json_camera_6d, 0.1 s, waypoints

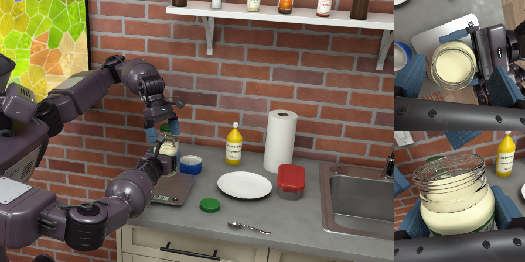R -110 83 1583, 30 -34 89, 95 15 -27, 83. L -111 14 1548, 23 96 12, -67 25 -69, 91. Camera 832, 4 -92 -39
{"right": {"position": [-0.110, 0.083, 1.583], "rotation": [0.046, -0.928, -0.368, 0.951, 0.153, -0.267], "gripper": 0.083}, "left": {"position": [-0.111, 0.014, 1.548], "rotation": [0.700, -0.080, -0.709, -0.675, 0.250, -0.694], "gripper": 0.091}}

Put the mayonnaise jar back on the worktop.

{"right": {"position": [-0.110, 0.083, 1.583], "rotation": [0.051, -0.926, -0.375, 0.953, 0.157, -0.259], "gripper": 0.074}, "left": {"position": [-0.117, 0.044, 1.564], "rotation": [0.667, -0.069, -0.742, -0.708, 0.252, -0.660], "gripper": 0.091}}
